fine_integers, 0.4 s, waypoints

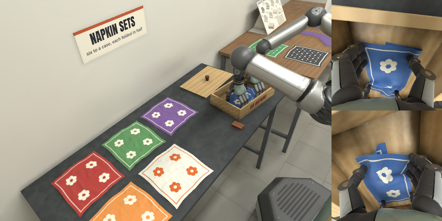R 553 -63 29, -1 0 -100, -98 19 1, 95, tips 0 -57 145, 23 56 146, 0 56 146, -23 56 147. L 552 95 28, 0 0 -100, 100 2 0, 95, tips 0 57 145, 23 -56 147, 0 -56 147, -23 -56 147. Base. Camera -99 1053 934, 63 -44 -64, -62 -78 -9
55297,-6289,2879,19968,-24103,-81,9480,0,-5691,14530,2303,5629,14650,0,5558,14639,-2303,5576,14700,55244,9500,2834,-22029,-22394,89,9524,0,5738,14517,2303,-5584,14694,0,-5555,14697,-2303,-5571,14714,0,0,0

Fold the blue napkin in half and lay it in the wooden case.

55329,-6331,2558,19967,-24099,-92,9566,0,-5791,14430,2303,5544,14708,0,5545,14712,-2303,5539,14690,55345,9503,2507,-22025,-22395,89,9584,0,5768,14513,2303,-5621,14690,0,-5593,14692,-2303,-5608,14710,3,13,-3
